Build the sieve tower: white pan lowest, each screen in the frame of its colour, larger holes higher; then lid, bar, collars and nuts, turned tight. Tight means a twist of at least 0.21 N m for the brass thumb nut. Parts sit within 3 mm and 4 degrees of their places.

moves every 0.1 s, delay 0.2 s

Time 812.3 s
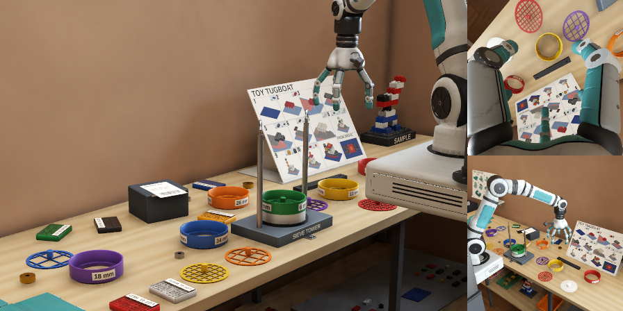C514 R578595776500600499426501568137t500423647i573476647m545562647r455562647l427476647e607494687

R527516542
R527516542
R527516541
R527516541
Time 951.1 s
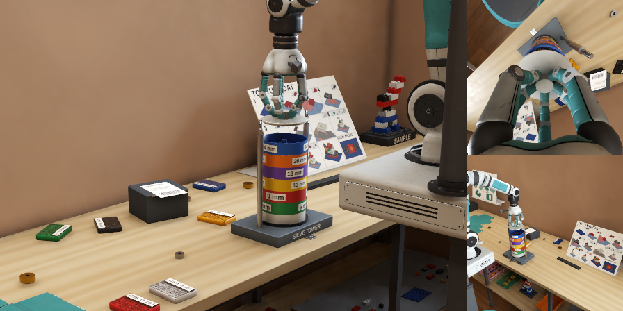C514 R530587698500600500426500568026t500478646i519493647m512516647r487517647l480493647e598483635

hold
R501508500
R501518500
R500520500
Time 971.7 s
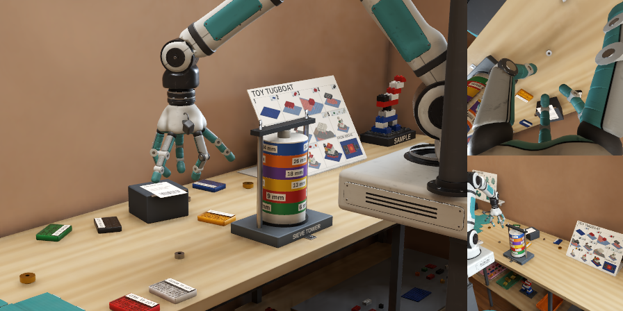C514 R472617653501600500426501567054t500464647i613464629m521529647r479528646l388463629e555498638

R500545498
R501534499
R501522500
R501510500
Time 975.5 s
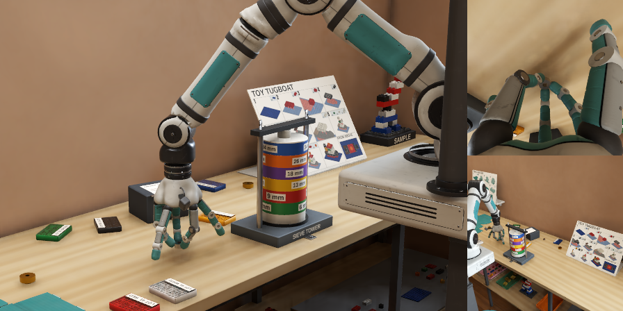C514 R471647653500600500426500567016t500485647i596469642m509513647r490514646l403468641e542510640

R505449503l505502502
R507449504
R509450505
R511450507
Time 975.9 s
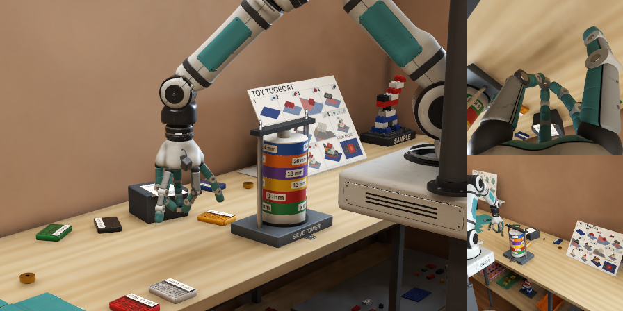C514 R472625654500600500426500567016t500486647i589471645m509513647r490514646l410471644e554499639

R513451508
R517453510
R521455513
R525457516
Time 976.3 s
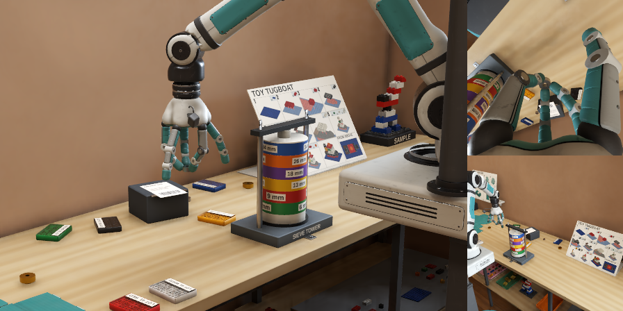C514 R477603657500600500426500567016t500486647i589471645m509513647r490514646l411471645e567491638

R528460517
R531464519
R533466521
R536471523
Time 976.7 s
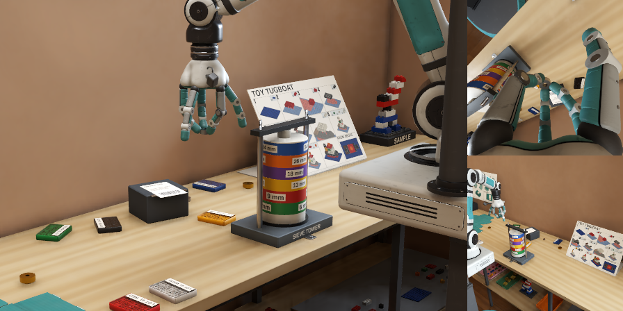C514 R488585664500600500426500567016t500486647i589471645m509513647r490514646l411471645e582486637

R538477524
R539487524
R537496523500501500500
R529504519
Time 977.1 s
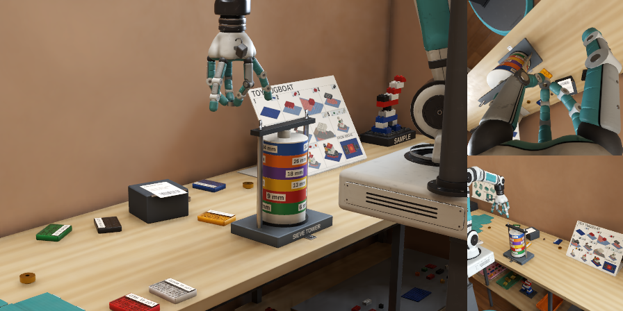C514 R504573675500600500426500567016t500486647i589471645m509513647r490514646l411471645e595483634

R519509513
R511512507
R506512503
R503507502
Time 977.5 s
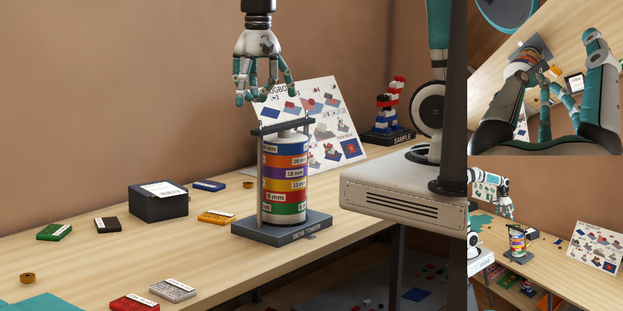C514 R514575681499600500426500568016t500486647i589471645m509513647r490514646l411471645e598483633

R502502501
hold
hold
Rt500511494m493490494r507493495
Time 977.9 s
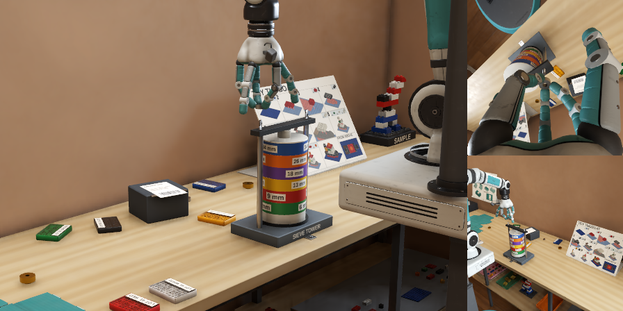C514 R515579682500600500426500568016t500486647i589471645m509513647r490514646l411471645e598483633

hold
hold
R502506500
R502512501
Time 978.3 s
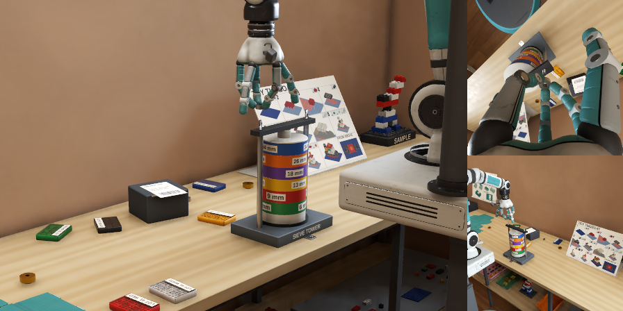C514 R515579682500600500426500568016t500485647i589471645m509513647r490514646l411471645e598483633

R502513501
R502510500
R502509500
R501507500
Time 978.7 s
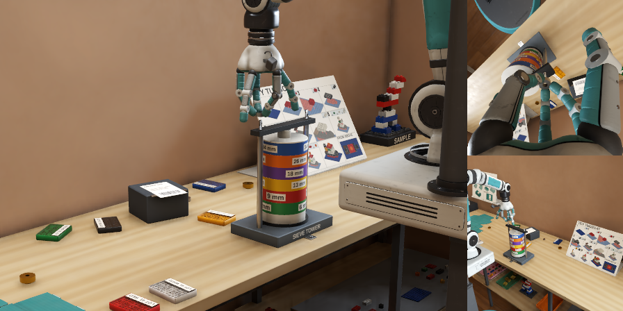C514 R516584682500600500426500568016t500485647i589471645m509513647r490514646l411471645e597483634

R501504500
hold
hold
hold
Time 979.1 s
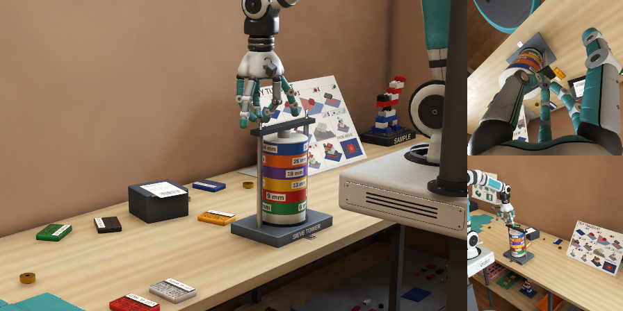C514 R516587682500600500426500568016t500485647i589471645m509513647r490514646l411471645e596483635

R501504501
R501508501
R502510500
R502509500
R502505500
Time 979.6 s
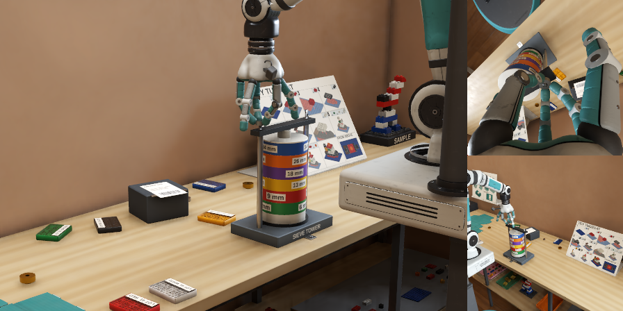C514 R515589683500600500426500568016t500485647i589471645m509513647r490514646l411471645e595483635

hold
hold
R501500500t500505497m496495497r503496497
R501499500t500499500m500499500r500499500
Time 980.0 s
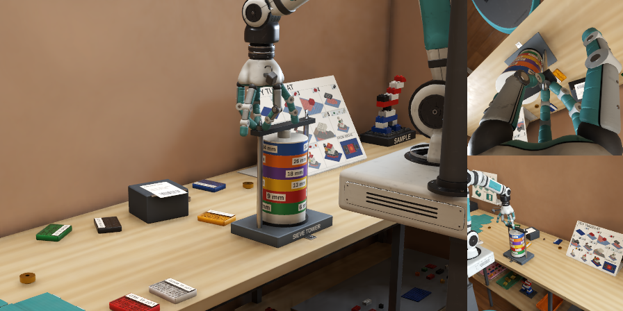C514 R516591682500600500426500568016t500485647i589471645m509513647r490514646l411471645e594483636

Rm500501500r500501500
Rm501501500r500501500
Rt500500499m501501500r500501500
R501498501t500499500i502499499m501501500r499501500l498499499
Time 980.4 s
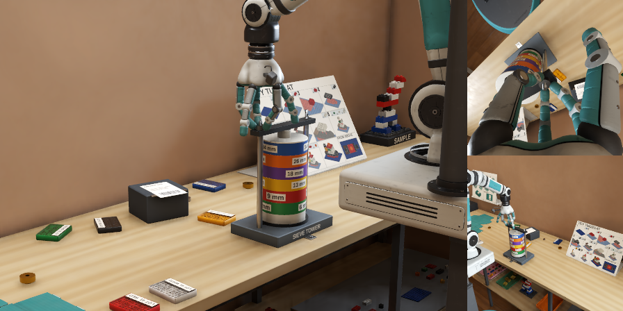C514 R516591682500600500426500568019t500483647i589471645m510514647r489515647l411471645e594483636

R501494501t500494500i503499499m503504500r497505500l497499499
R502489500t500491500i512496493m505507500r495507500l489496494
R502480500t500489500i516495491m506508500r494509500l487496492
R501474500t500491500i515495490m506508500r495507500l487496492
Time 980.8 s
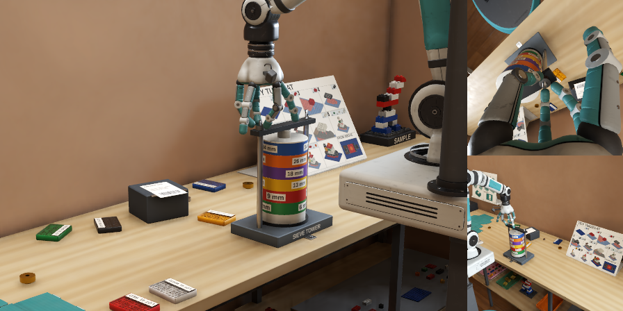C514 R516588682500600500426500568028t500478647i593470643m512517647r487519646l407470643e595483635

R501475500i512496491r497504500l489496492
R502480500i508498493r499501500l492497494
R502488501m501501500l493497494
R501496501i503499497l495498496
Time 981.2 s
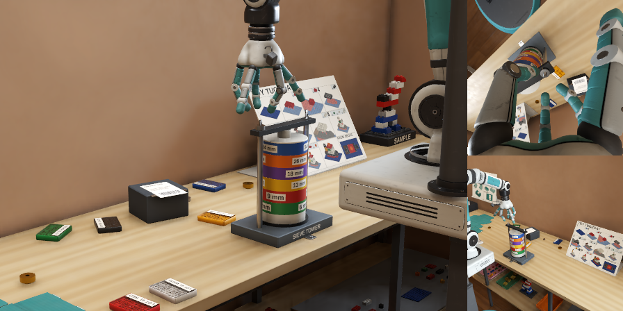C514 R516578682500600500426500568045t500470647i610464632m518525647r482525646l393465634e598483633

hold
hold
hold
B506500500
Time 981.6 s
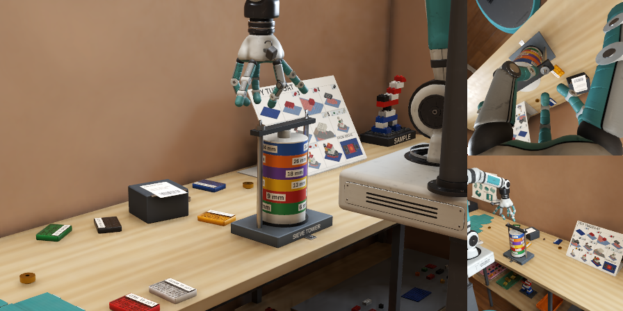C514 R515577683500600500426500568045t500469647i612464629m518525647r482525646l387463629e599483633

B514499500
B516498500
B510499500
R502499500
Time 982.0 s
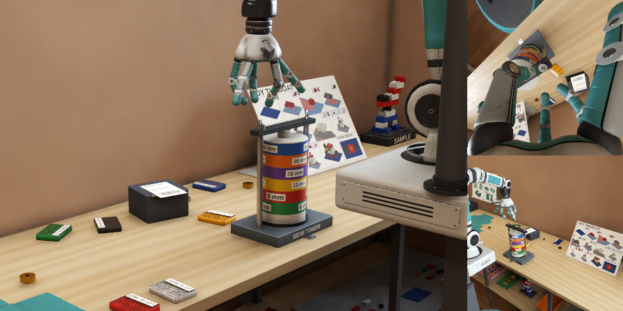C514 R512577686500600500426500568045t500469647i612463629m518525647r482525646l388463630e595483636

hold
hold
hold
hold
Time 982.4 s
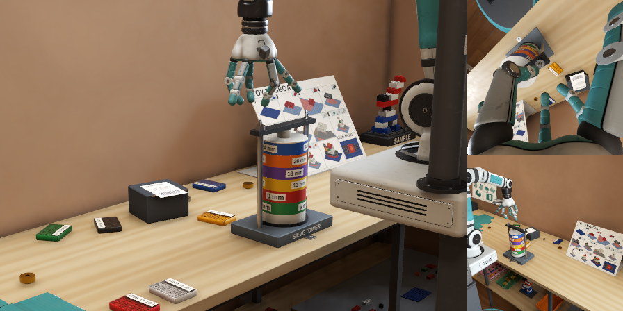C514 R512577686500600500426500568045t500469647i612463629m518525647r482525646l388463630e595483637

hold
hold
R500491503500501500500
R496484509500502500500t500496500m502503500r498503500
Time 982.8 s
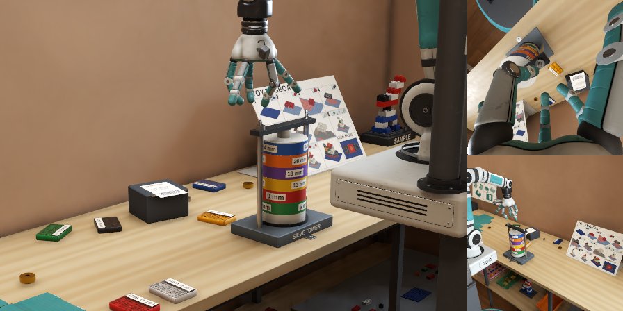C514 R512577686500600500426500568045t500469647i612463629m518525647r482525646l388463630e595483637

R488484521500504500500t500495500m503504500r497504500
R481490533500507500500
R477501540500509500500
R477511541500510500500
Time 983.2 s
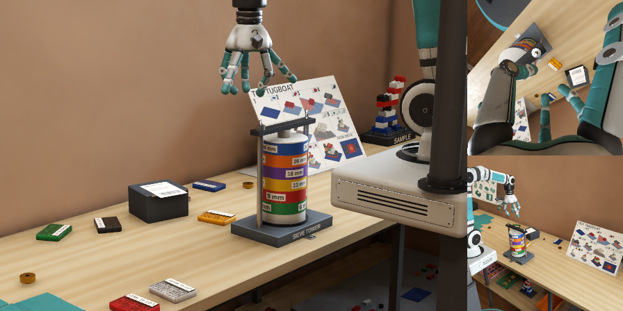C514 R506571695500600500431500573053t500465647i612463629m520528647r480528646l388463630e589484641

R477519540501511500500
R478523538501511501500
R480526536501511501500
R481528535501511501500
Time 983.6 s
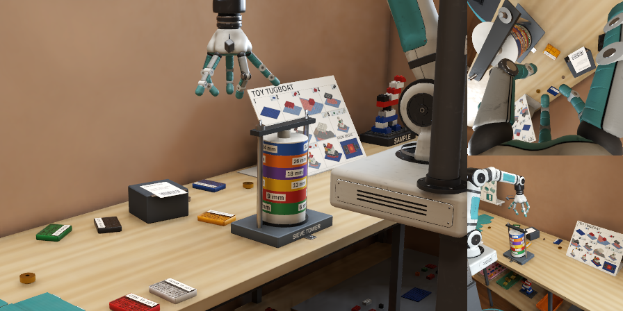C514 R495579713501600500444501583055t500464647i612463629m521529647r479529647l388463630e574489654

R480530535500511501500
R480531534500511501500
R481531533501512500500
R482531533501512500500
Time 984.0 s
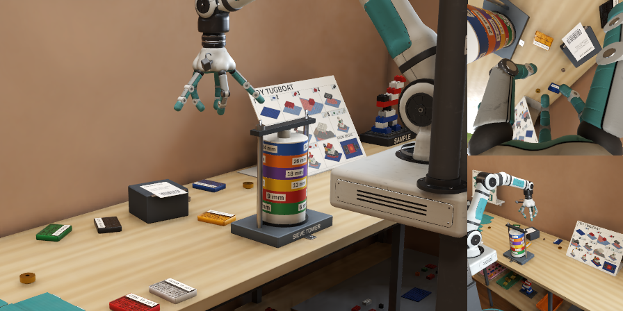C514 R486593728500600499459501591055t500464647i612463629m521529647r479529647l388463630e561500667

R481531533501511501500
R481531533501511501500
R481532532501511501500
R482533531501510501500
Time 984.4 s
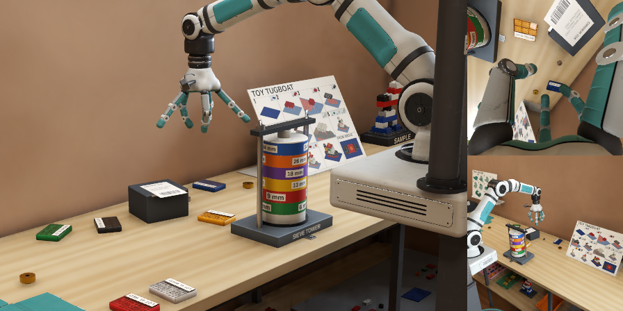C514 R477607743501600500476501597055t500464647i612463629m521529647r479529647l388463630e550516679

R485537526500510501500
R489542520500510501500
R493543512501508501500
R497540506501506501500
